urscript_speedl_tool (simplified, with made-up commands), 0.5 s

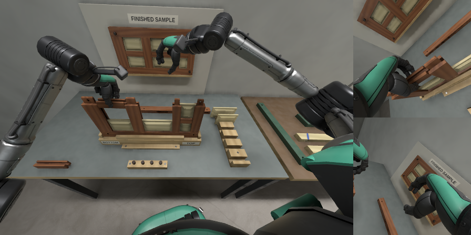R -37 192 458, -31 90 29, -64 -43 64, 39, tips 15 20 124, 24 74 125, 7 73 125, -10 40 66, -21 39 60. L -240 294 356, -14 99 -4, 1 -4 -100, 21, tips 15 -33 124, 23 -69 125, 3 -69 122, -10 -40 66, -22 -39 60. Base. Head -18 41. Camera 1325, 2 72 69, 100 -3 0

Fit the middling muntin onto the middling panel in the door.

right: speedl(in_tool([0.000, 0.000, 0.000, 0.00, 0.00, 0.00]), a=5)
right: rq_move(151)
right: set_thumb([0.000, 0.000, 0.000])
right: set_index([0.000, 0.000, 0.000])
right: set_middle([0.000, 0.000, 0.000])
right: set_ring([0.000, 0.000, 0.000])
right: set_little([0.000, 0.000, 0.000])
left: speedl(in_tool([0.004, -0.001, 0.026, 0.00, 0.00, 0.00]), a=5)
left: rq_move(238)
left: set_thumb([0.000, 0.000, 0.000])
left: set_index([0.000, 0.000, 0.000])
left: set_middle([0.000, 0.000, 0.000])
left: set_ring([0.000, 0.000, 0.000])
left: set_little([0.000, 0.000, 0.000])
set_base([0.000, 0.000, 0.000])
set_head([0.00, 0.00])
